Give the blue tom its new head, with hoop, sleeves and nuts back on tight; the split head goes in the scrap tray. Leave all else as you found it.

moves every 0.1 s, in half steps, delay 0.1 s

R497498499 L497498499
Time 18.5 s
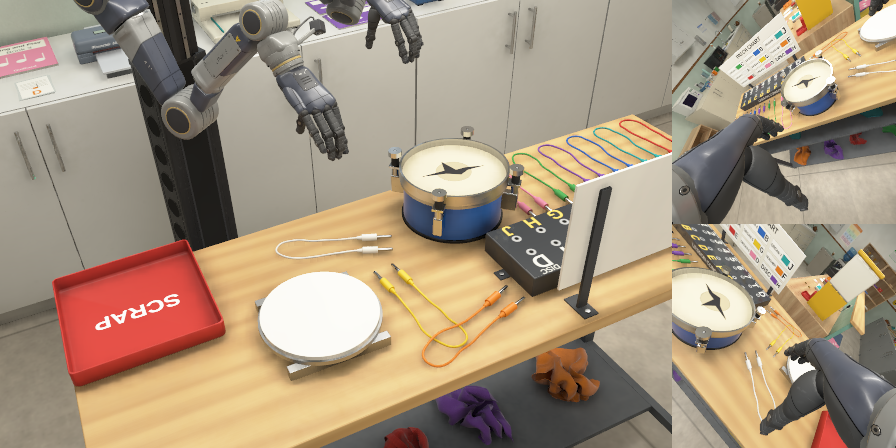C537 R481664532500600500567500426096t515488623i521606624m504606625r487607622l472604602e413666573 L519658615500600500433500574096t515512623i521394624m504394625r487393622l472396602e498657694

hold
R498490496501500497500
R501478493501498493500e501494486 L496500502
R502466487499498489500e499492473
R502454483499496485500e499488464 L496498500
R500442478500494482500e497484456
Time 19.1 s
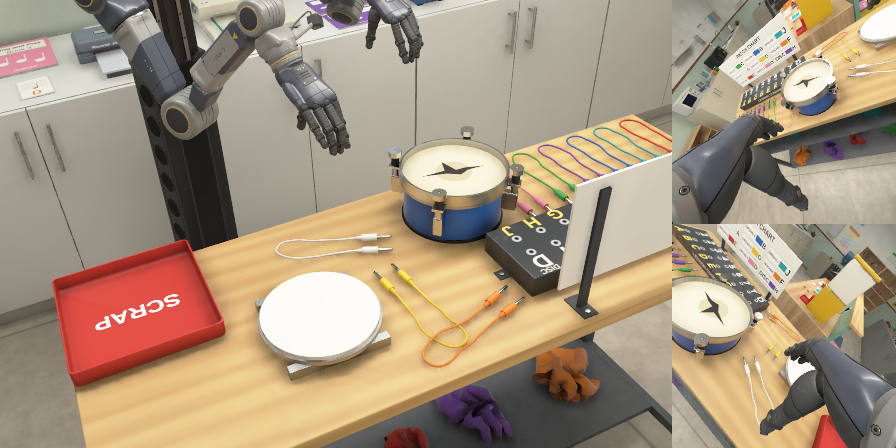C537 R483658530506600500568496427096t515488623i521606624m504606625r487607622l472604602e413665568 L519658615500600500433500574096t515512623i521394624m504394625r487393622l472396602e498657694

R496432475499494480500e495478448
R493426474497492481500e489474440
R486422473494490480500e481470433
R476420476492488481500e471468427
R469424480493488486500e461464426
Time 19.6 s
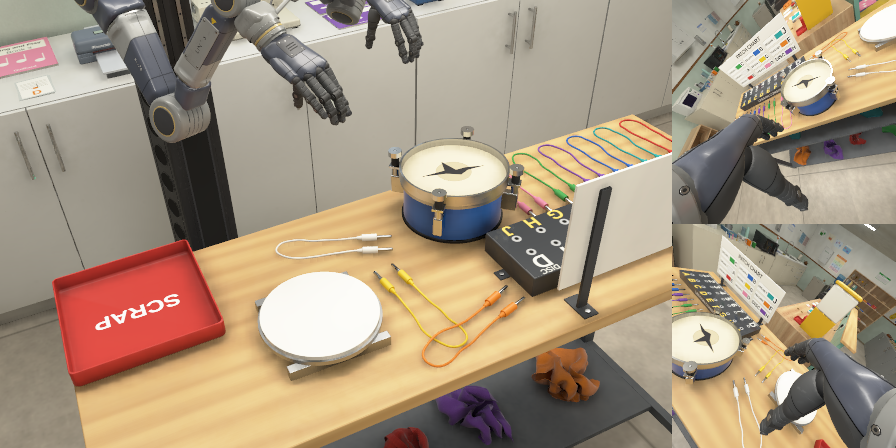C537 R482639523523597498571482432096t515488623i521606624m504606625r487607622l472604602e408657551 L519658615500600500433500574096t515512623i521394624m504394625r487393622l472396602e498657694

R462430484490486489500e451458424
R453440488490486494500e439458428
R446454492491486500500e431456433
R443468499494486506500e423454439
R438484503496486509500e414454448
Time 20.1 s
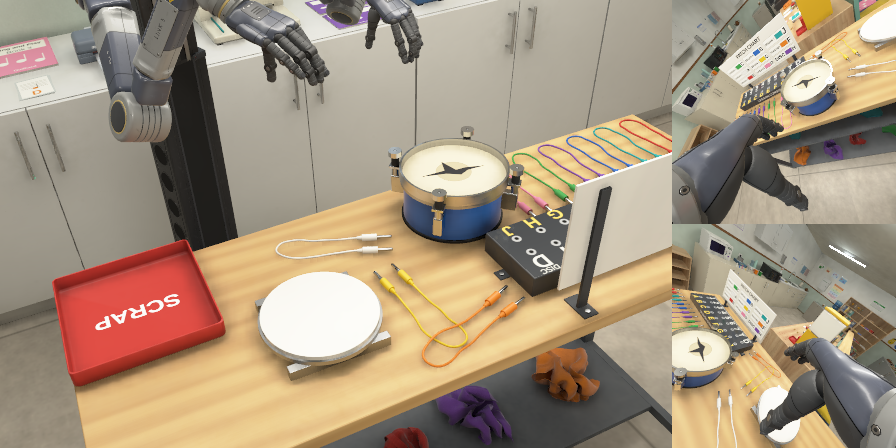C537 R471623519529596492578472444096t515488623i521606624m504606625r487607622l472604602e391645532 L519658614500600500433500574096t515512623i521394624m504394625r487393622l472396602e498657694

R435498505496488514500e411454459
R434508508499492516500e413454469
R435516509503494519500e416456479
R435520509506494520500e420458486
R438524510506496520500e428462493
